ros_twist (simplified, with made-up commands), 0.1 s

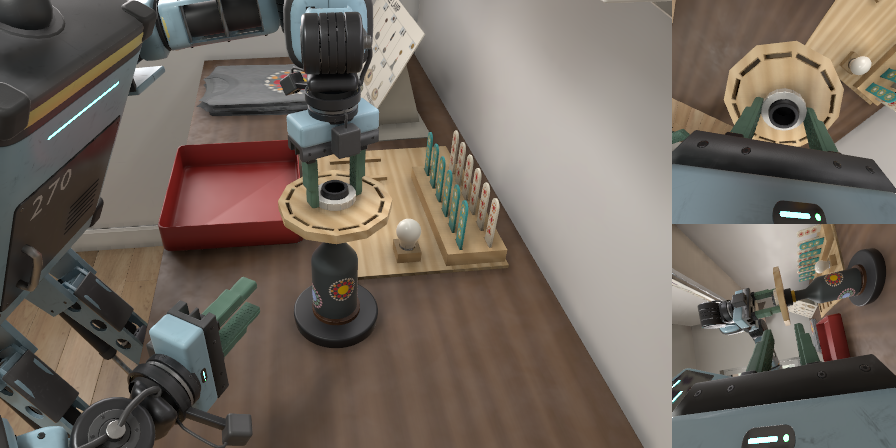R 434 -175 229, 28 96 -1, 0 -1 -100, 30. L 495 33 252, 1 -1 -100, 77 63 0, 57. Base. Camera 633 -608 695, -16 78 -61, 98 20 -1

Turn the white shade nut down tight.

right_twist: {linear: {x: 0.000, y: 0.000, z: 0.000}, angular: {x: 0.00, y: 0.00, z: 0.00}}
right_gripper: {position: 0.030}
left_twist: {linear: {x: 0.000, y: 0.000, z: 0.000}, angular: {x: 0.00, y: 0.00, z: 0.00}}
left_gripper: {position: 0.067}
cmd_vel: {linear: {x: 0.000, y: 0.000}, angular: {z: 0.00}}
